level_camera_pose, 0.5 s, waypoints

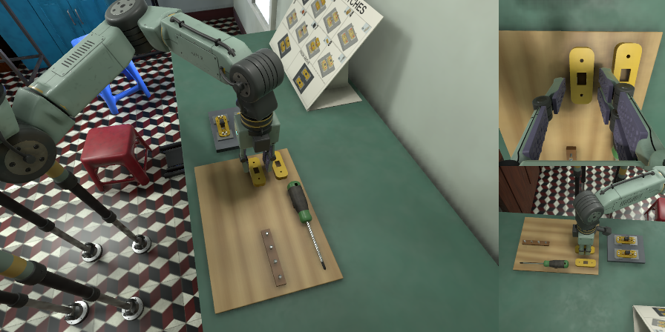R 8 498 369, 0 100 0, 97 0 24, 41. Camera 552, -2 81 59, 100 2 0
R502624342500600500597500524041

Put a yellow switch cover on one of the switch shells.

R502630343500600500597500524041
